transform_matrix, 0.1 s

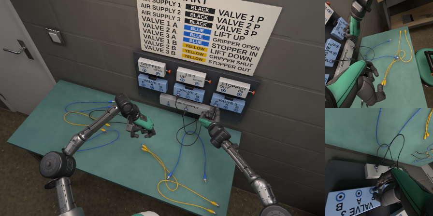R 774 -65 230, 100 -1 -1, 0 59 -81, 16, tips 15 31 125, 24 62 126, 6 63 125, -10 40 66, -21 39 60. L 532 211 221, -24 21 -95, -47 83 30, 12, tips 17 -28 106, 18 -67 108, 6 -44 74, -10 -40 66, -21 -39 59. Base. Camera 102 -47 1104, 56 20 -80, 33 -94 -1
right matrix: -0.015 0.001 1.000 0.774 -0.808 0.588 -0.012 -0.065 -0.588 -0.809 -0.008 0.230; gripper: 0.016; thumb: 0.015 0.031 0.125; index: 0.024 0.062 0.126; middle: 0.006 0.063 0.125; ring: -0.010 0.040 0.066; little: -0.021 0.039 0.060
left matrix: -0.853 -0.466 -0.235 0.532 -0.512 0.834 0.206 0.211 0.100 0.296 -0.950 0.221; gripper: 0.012; thumb: 0.017 -0.028 0.106; index: 0.018 -0.067 0.108; middle: 0.006 -0.044 0.074; ring: -0.010 -0.040 0.066; little: -0.021 -0.039 0.059
base: 0.000 0.000 0.000

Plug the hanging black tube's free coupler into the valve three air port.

right matrix: -0.015 0.001 1.000 0.774 -0.809 0.588 -0.013 -0.065 -0.588 -0.809 -0.008 0.229; gripper: 0.014; thumb: 0.015 0.033 0.124; index: 0.024 0.060 0.125
left matrix: -0.853 -0.466 -0.236 0.532 -0.512 0.834 0.206 0.211 0.100 0.297 -0.950 0.221; thumb: 0.017 -0.027 0.106; little: -0.021 -0.040 0.059
